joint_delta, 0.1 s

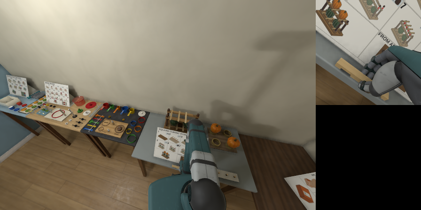R joints 15 94 130 -84 6, 303 -48 16, 8 5 -100, 93 -35 6, 12, tips 16 33 124, 24 60 125, 6 61 125. Torso joints 936. Base. Camera 23 167 1033, 73 -6 -68, -8 -100 0

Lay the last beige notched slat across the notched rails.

R500500500500500488t501509497i499495498m500495498 B500500500
